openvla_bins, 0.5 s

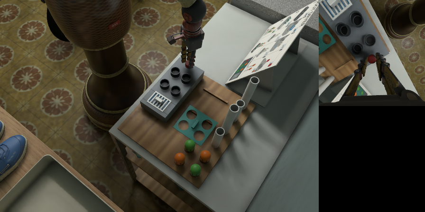R 123 -187 1181, 3 47 88, -38 -81 45, 28. Camera 1067, -3 -47 -88

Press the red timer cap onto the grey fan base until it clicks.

128 128 129 128 128 128 1
